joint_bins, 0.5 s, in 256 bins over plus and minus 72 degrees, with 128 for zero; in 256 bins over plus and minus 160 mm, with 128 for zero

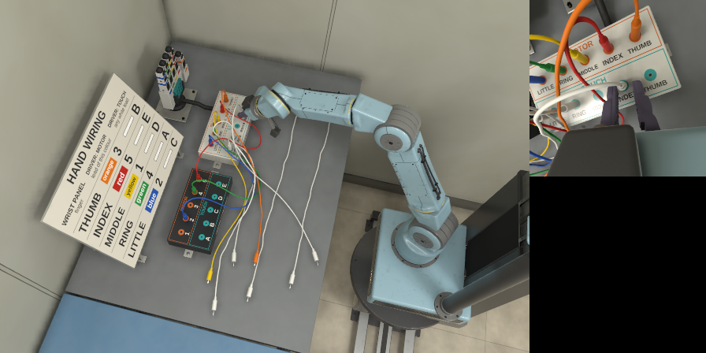R joints 26 29 15 81 -19 35 -6, 703 -184 64, 63 -14 -77, -22 -98 0, 19. Torso joints 236. Base. Camera 468 594 1296, 9 -43 -90, -97 -23 1

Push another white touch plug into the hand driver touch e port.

128 118 128 120 125 165 121 69 128 128 128 128
